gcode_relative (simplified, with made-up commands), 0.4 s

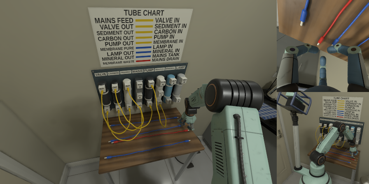R 497 -242 869, 5 -17 -98, 100 7 4, 26, tips 0 -21 133, 18 10 133, -18 11 133. Base. Head -8 36. Camera 59 198 1547, 80 -11 -59, -14 -99 0

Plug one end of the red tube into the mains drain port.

G91 G1 X0.4 Y2.9 Z-16.1 A0.0 B0.0 C-0.5 S26.1
